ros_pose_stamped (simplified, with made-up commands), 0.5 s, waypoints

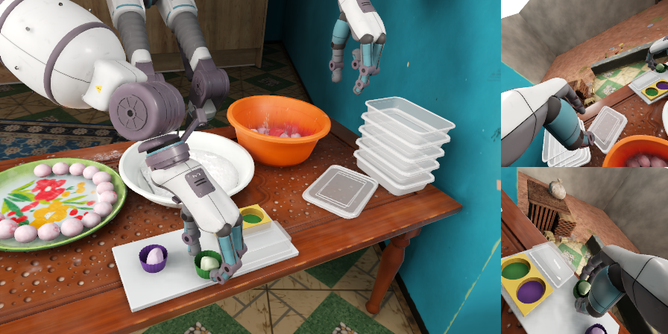R 872 -226 41, 0 -1 -100, 94 33 0, 41, tips 21 26 153, 34 87 155, 9 88 155. L 712 155 247, -1 0 -100, -100 0 1, 28, tips 21 -25 153, 22 -91 155, 9 -54 93. Camera 1280 -424 504, -71 46 -53, 49 87 9
right_pose: {position: {x: 0.8722, y: -0.2257, z: 0.0411}, orientation: {x: 0.579, y: 0.815, z: -0.003, w: 0.003}}
right_gripper: {position: 0.0411}
right_thumb: {thumb_x: 0.0213, thumb_y: 0.0261, thumb_z: 0.1530}
right_index: {index_x: 0.0339, index_y: 0.0874, index_z: 0.1546}
right_middle: {middle_x: 0.0093, middle_y: 0.0878, middle_z: 0.1547}
left_pose: {position: {x: 0.7117, y: 0.1553, z: 0.2469}, orientation: {x: 0.707, y: -0.707, z: -0.003, w: 0.005}}
left_gripper: {position: 0.0278}
left_thumb: {thumb_x: 0.0214, thumb_y: -0.0245, thumb_z: 0.1535}
left_index: {index_x: 0.0220, index_y: -0.0913, index_z: 0.1547}
left_middle: {middle_x: 0.0089, middle_y: -0.0543, middle_z: 0.0928}

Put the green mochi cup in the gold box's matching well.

right_pose: {position: {x: 0.8617, y: -0.2070, z: 0.0898}, orientation: {x: 0.511, y: 0.860, z: 0.000, w: 0.002}}
right_gripper: {position: 0.0247}
right_thumb: {thumb_x: 0.0213, thumb_y: 0.0296, thumb_z: 0.1531}
right_index: {index_x: 0.0340, index_y: 0.0853, index_z: 0.1547}
right_middle: {middle_x: 0.0092, middle_y: 0.0853, middle_z: 0.1539}
left_pose: {position: {x: 0.7117, y: 0.1552, z: 0.2471}, orientation: {x: 0.707, y: -0.707, z: -0.001, w: 0.007}}
left_gripper: {position: 0.0279}
left_thumb: {thumb_x: 0.0211, thumb_y: -0.0243, thumb_z: 0.1535}
left_index: {index_x: 0.0219, index_y: -0.0907, index_z: 0.1546}
left_middle: {middle_x: 0.0089, middle_y: -0.0543, middle_z: 0.0929}
